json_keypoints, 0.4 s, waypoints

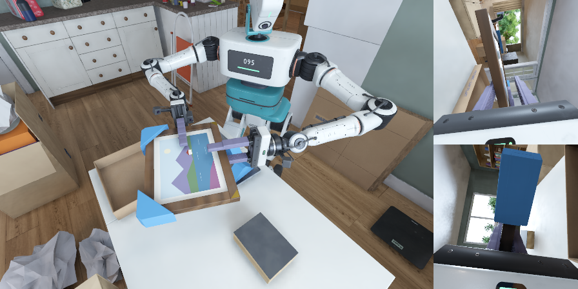R 619 -13 208, 76 65 -3, -3 -1 -100, 20. L 620 91 219, 65 -76 0, 0 0 100, 50. Base. Camera 975 324 675, -61 -37 -70, -49 87 -3
{"right": {"points": [528.2, -91.0, 211.4, 619.7, -12.5, 227.8, 618.4, -12.8, 187.9]}, "left": {"points": [542.6, 182.1, 218.7, 620.3, 90.8, 254.1, 620.2, 90.5, 184.1]}, "base": [0.0, 0.0, 0.000]}

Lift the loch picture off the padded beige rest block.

{"right": {"points": [527.7, -90.7, 213.5, 618.7, -12.5, 223.5, 618.5, -12.2, 203.5]}, "left": {"points": [524.2, 203.9, 215.2, 602.0, 112.7, 250.6, 601.9, 112.4, 180.5]}, "base": [0.0, 0.1, 0.000]}
